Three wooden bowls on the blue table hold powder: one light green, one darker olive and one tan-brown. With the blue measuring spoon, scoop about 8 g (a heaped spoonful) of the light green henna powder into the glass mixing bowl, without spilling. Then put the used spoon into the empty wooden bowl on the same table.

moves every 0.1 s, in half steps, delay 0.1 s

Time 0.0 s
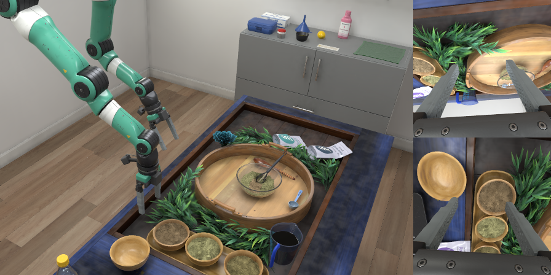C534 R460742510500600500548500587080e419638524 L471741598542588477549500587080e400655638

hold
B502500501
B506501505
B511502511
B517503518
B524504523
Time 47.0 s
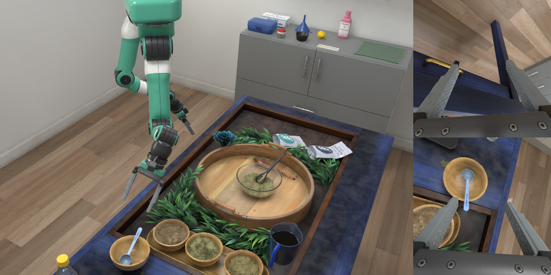C534 R448740506461582459409471530080e463713585 L489798716546588514472500596080e411712693

hold
hold
hold
hold
hold
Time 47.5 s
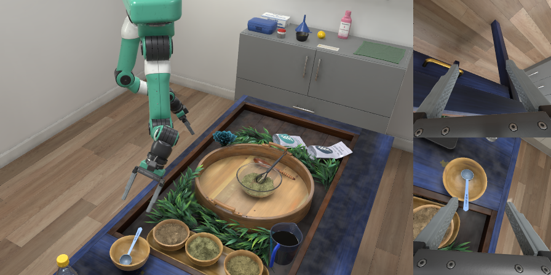C534 R448740506461582459409471530080e463713585 L489798716546588514472500596080e411712693

hold
hold
hold
hold
hold
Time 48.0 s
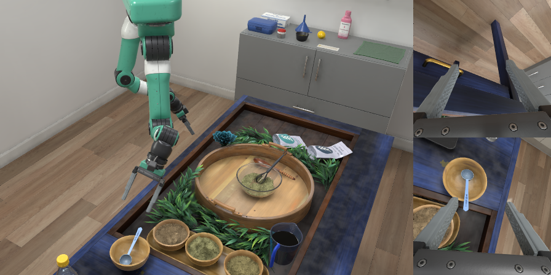C534 R448740506461582459409471530080e463713585 L489798716546588514472500596080e411712693

done
